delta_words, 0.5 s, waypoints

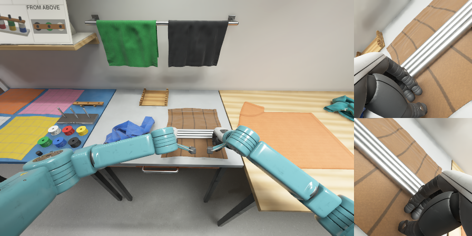R 173 514 340, 0 100 3, 1 -3 100, 14, tips 15 33 124, 21 62 125, 4 61 125. L -19 514 340, 0 100 2, -1 2 -100, 14, tips 15 -33 124, 21 -61 126, 4 -61 125. Base. Head 0 45. Camera 1290, 0 71 71, 100 0 0

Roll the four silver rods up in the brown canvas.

R right 1 down 2 near 21 tipaway 0 open 3t500497501i500500500m500501500 L down 2 near 21 tipaway 0 open 3t501504501i500500500m500500500 B500500500 E500500
